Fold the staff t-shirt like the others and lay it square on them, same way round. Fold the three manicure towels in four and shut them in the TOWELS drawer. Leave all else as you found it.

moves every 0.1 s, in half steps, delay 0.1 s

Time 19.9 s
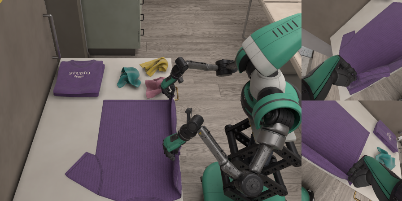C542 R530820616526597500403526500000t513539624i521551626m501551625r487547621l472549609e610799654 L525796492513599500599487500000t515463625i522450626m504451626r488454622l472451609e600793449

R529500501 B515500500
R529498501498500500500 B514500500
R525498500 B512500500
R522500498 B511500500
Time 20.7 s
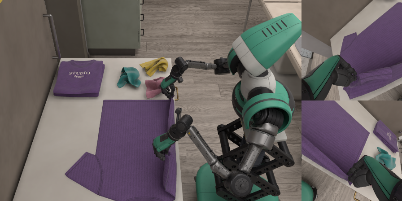C542 R530820616526597500403526500000t513539624i521551626m501551625r487547621l472549609e608799658 L515797492513599500599487500000t515463625i522450626m504451626r488453622l472451609e589793449

R508500500 B504500500
hold
R502498500
hold
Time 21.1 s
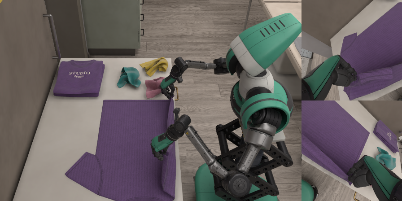C542 R530820616526597500403526500000t513539624i521551626m501551625r487547621l472549609e608799658 L513797492513599500599487500000t515463625i522450626m504451626r488453622l472451609e587793449

hold
hold
hold
hold
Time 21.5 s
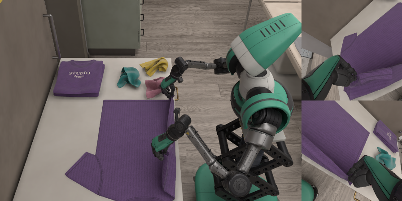C542 R530820616526597500403526500000t513539624i521551626m501551625r487547621l472549609e608799658 L514797492513599500599487500000t515463625i522450626m504451626r488453622l472451609e587793449

hold
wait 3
R496500499499500496500 L492502500499500496500
R490500501500500492500 L480508501500500492500
R484502500501500489500 L467514500501500487500
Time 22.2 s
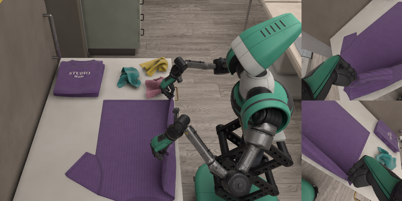C542 R530820616528596499404528500000t513539624i521551626m501551625r487547621l472549609e607799658 L513797492515599499599485500000t515463625i522450626m504451626r488453622l472451609e586792449

R479504499500500485500 L460518498500500484500
R477504500500500484500 L458520498500500484500
R479502499500500484500 L459522500500500484500
R479504499500500484500e460490490 L461524500500500484500
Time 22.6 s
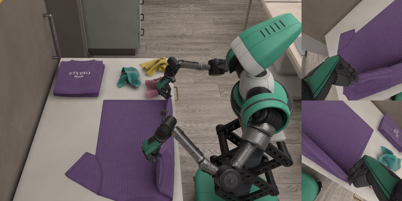C542 R525821616538593500407538500000t513539624i521551626m501551625r487547621l472549609e599799655 L504801492527596500596473500000t514463625i522450625m504451626r488453622l472451609e579791453

R481504499500500484500e461486493 L463526501500500484500
R482504501500500485500t508540477e463484493 L465528501500500484500
R482506501500500485500e465484492 L467528500500500484500
R481506499500500484500e465482492 L471528499500500485500
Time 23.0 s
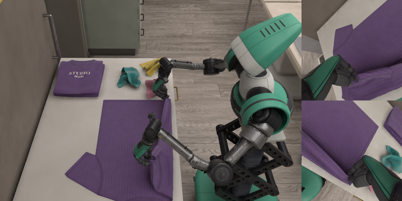C542 R522822616549587499413549500000t513539624i521551626m501551625r487547621l472549609e591797653 L497807492540592500592460499000t514462625i522450625m504451626r488453622l472451609e571788459

R483506498500500484500e465484491 L473530499500500485500
R485506500502500483500e466484488 L473532499500500485500
R485510500502500483500e468484488 L473536501500500485500
R485510500500500484500e468482488 L473536501500500485500
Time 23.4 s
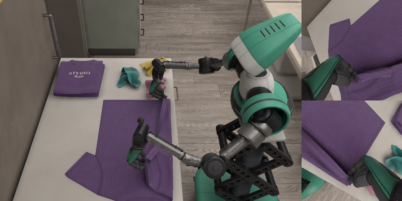C542 R518823616560580500420560501000t513539624i521551626m501551625r487547621l472549609e583793651 L491813492550586500586450499000t515462625i522450626m504451626r488453622l472451609e565785465

R485512500499498482500e469484485 L478538502500500484500
R485512500499498482500e469484483 L480540501500500485500
R487512499500500484500e471484485 L480542501498500486500
R492508500501500487500e477486489 L485534500499500488500
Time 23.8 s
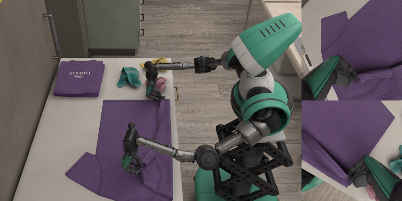C542 R516825616570571500429570500000t513539624i521551626m501551625r487547621l472549609e576789648 L487822492560580500580440499000t515462625i522450626m504451626r488453622l472451609e559781472

R494506501500500492500e483488492 L490524501500500492500
R498504500501500496500e491492496
L500502500
hold
